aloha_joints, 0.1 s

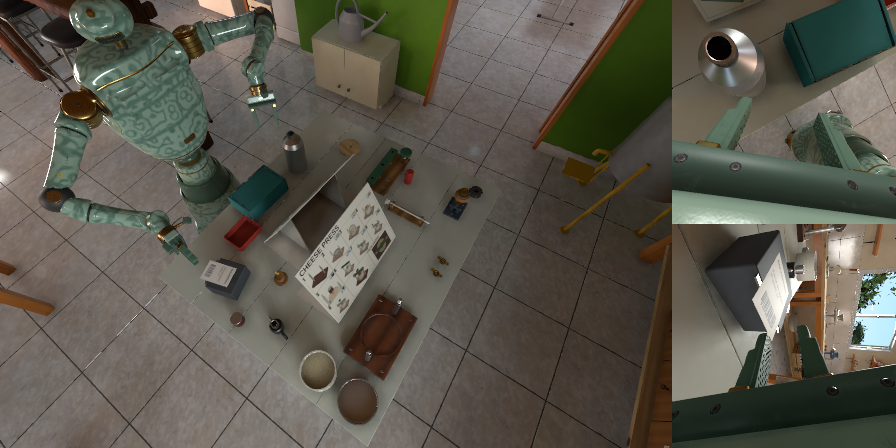R joints 58 62 -94 97 -19 -54 37, 577 -383 113, 95 -9 -30, 30 9 95, 30. L joints 100 65 -100 127 98 -72 46, 442 215 240, 33 -28 -90, -63 -78 1, 70. Torso joints 369. Base. Camera 1301 -422 1156, -32 38 -87, 81 58 -4
[1.749, 1.130, -1.741, 2.212, 1.708, -1.253, 0.803, 0.63, 1.014, 1.085, -1.634, 1.692, -0.327, -0.938, 0.646, 0.27, 0.369, 0.000, 0.000, 0.000]

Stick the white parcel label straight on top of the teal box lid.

[1.748, 1.131, -1.741, 2.212, 1.708, -1.252, 0.801, 0.63, 0.990, 1.030, -1.628, 1.596, -0.377, -0.907, 0.684, 0.27, 0.369, 0.000, 0.000, 0.000]
